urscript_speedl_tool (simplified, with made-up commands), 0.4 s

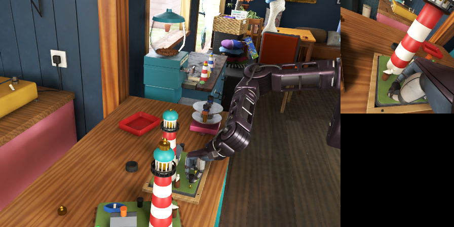R 95 589 766, -18 97 -17, -69 0 72, 3, tips 13 27 105, 13 48 105, 6 38 52, -9 36 47, -18 35 43. Base. Camera 652, 2 44 90, 100 -5 0

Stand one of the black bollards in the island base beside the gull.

speedl(in_tool([-0.001, 0.002, 0.007, -0.01, -0.02, 0.00]), a=5)
rq_move(255)
set_thumb([0.000, 0.000, 0.000])
set_index([0.000, 0.000, 0.000])
set_middle([0.000, 0.000, 0.000])
set_ring([0.000, 0.000, 0.000])
set_little([0.000, 0.000, 0.000])
set_base([0.000, 0.000, 0.000])
